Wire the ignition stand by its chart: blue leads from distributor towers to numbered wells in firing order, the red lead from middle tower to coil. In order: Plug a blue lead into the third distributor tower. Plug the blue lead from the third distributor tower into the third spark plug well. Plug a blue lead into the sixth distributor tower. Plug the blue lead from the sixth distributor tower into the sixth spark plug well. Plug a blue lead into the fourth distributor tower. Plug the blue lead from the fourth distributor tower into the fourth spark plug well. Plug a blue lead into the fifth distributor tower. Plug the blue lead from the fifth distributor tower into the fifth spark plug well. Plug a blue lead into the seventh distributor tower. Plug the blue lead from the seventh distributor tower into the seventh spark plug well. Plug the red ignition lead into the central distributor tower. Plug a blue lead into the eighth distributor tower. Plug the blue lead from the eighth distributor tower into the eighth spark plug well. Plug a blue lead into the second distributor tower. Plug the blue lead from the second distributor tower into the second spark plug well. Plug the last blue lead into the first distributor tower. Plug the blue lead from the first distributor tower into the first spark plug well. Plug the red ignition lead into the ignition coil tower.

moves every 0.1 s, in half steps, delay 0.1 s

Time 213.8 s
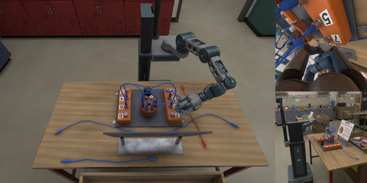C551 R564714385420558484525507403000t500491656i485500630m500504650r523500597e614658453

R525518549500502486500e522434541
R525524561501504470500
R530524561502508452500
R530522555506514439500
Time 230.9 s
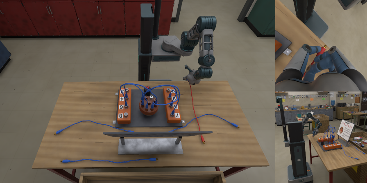C551 R601722463496584554600503503010t500487658i485500630m500516658r523500597e602622478

R517392528463490483500
R512392525459488485500
R503394523455486489500
R500398520452484492500
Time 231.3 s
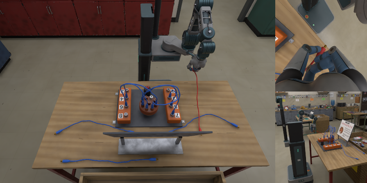C551 R604700468503596527599494511010t500487658i485500630m500516658r523500597e603608511

R496398516450482496500e523512654
R490400510449482500500
R482402504448482508500
R472408500449482515500
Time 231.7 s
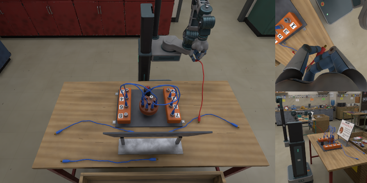C551 R603679470503599490597500525010t500487658i485500630m500516658r523500597e608610544

R460416492452484523500
R447426482455486529500
R430444471459494533500
R416466460465502536500
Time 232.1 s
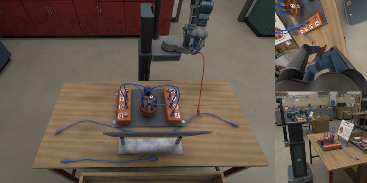C551 R594662466490589456591526532010t500487658i485500630m500516658r523500597e612618563

R409492453471510533500
R408514446473518527500
R410532443475522517500
R415544441477524509500
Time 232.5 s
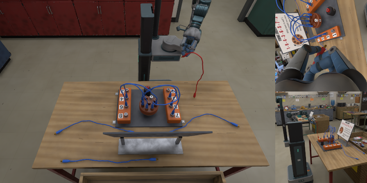C551 R574660456468575441585550517010t500488658i485500630m500517658r523500597e615617564

R419550440477524500500e505480435
R423556439476524493500e503470419
R429562441476524485500e495464405
R429566441477524480500e476462393
